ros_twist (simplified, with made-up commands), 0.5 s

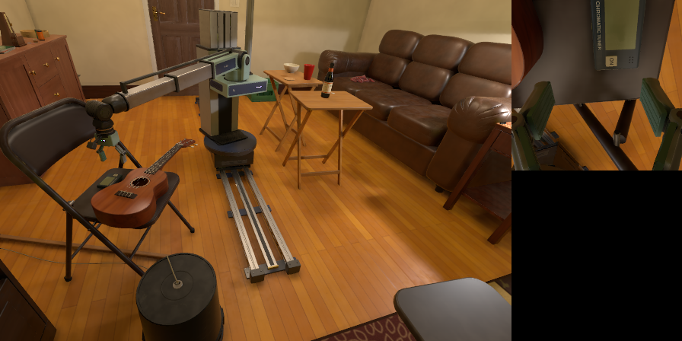R 451 -904 556, 0 0 -100, -68 -74 0, 80. Base. Camera 1547 -1006 1165, -64 54 -55, 61 79 7

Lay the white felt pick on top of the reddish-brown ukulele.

twist: {linear: {x: 0.002, y: 0.063, z: 0.051}, angular: {x: 0.00, y: 0.00, z: 0.02}}
gripper: {position: 0.080}
cmd_vel: {linear: {x: 0.000, y: 0.000}, angular: {z: 0.000}}
